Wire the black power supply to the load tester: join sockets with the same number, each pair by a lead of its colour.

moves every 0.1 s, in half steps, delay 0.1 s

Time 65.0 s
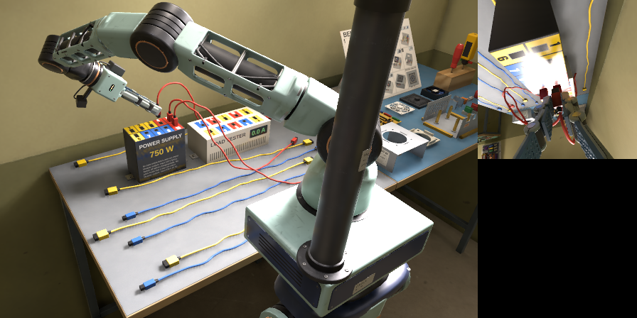C533 R447630508564564543443501582015e471557430

hold
R500500500
hold
hold
R499506498
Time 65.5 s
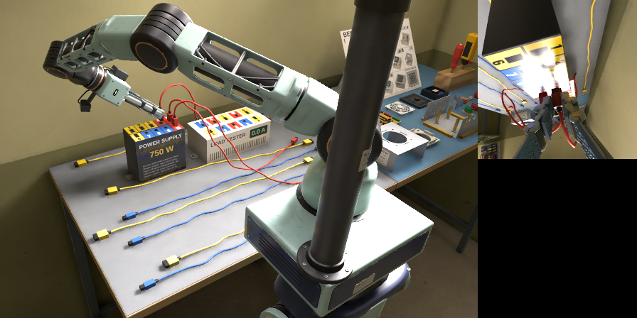C533 R448631508563564543443501582015e471556430

R499510498503502500500
R500510500
R500510500
R500512500
R500514500
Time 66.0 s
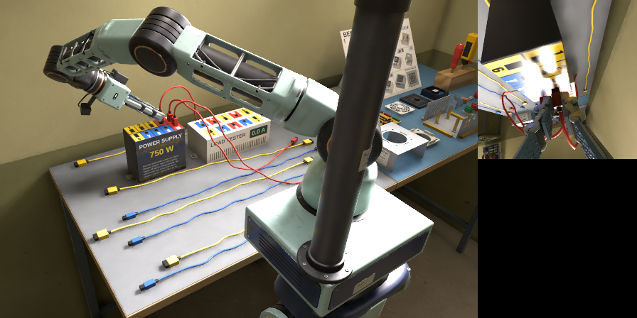C533 R448634508564564543444500583015e470558430

R498518501
R500524500497498502500
R500530500
R500534500495500504500
R500534500
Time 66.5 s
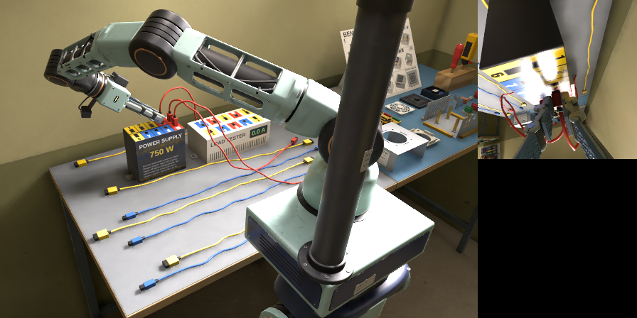C533 R448635508563563544443499582015e470559430

R500530500
R500514500497500502500
R500502500498500501500
R500498500
R500496500
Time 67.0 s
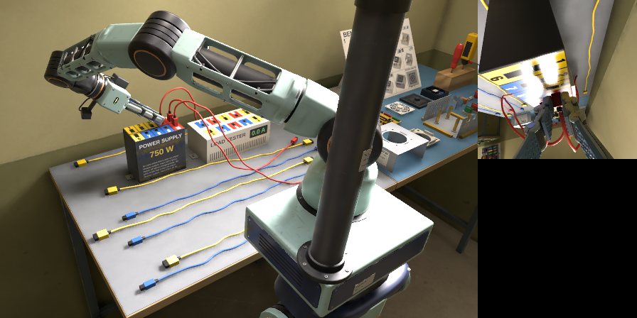C533 R448636508564564544444500583015e470559430

hold
hold
R499498498500500500510
R499498498500500500507
R494496495
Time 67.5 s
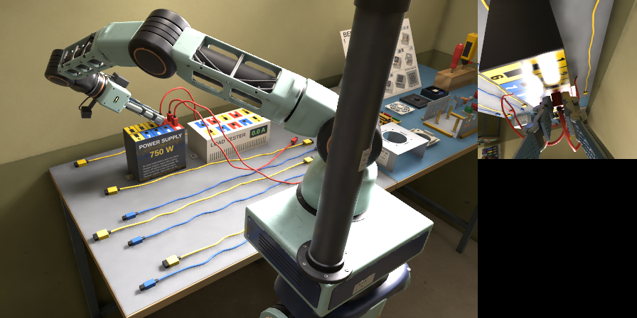C533 R448636508563564543444500583022e470559430

R488490491
R482482486
R480474483498500501503
R488472474493500510500
R502474466484500519500
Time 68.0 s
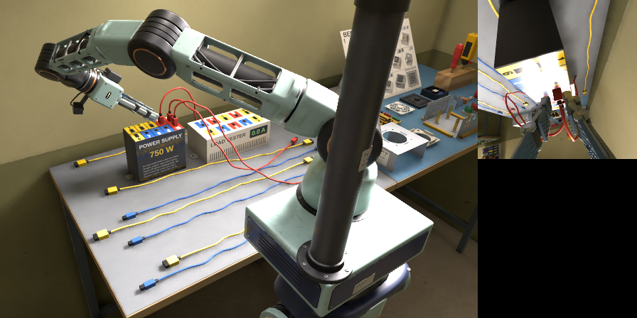C533 R444631504561567542443500582026e471556429

R515480464481500527500
R521488464480500530500
R527492462477500530500
R527494459477500530500
R529498458477502530500
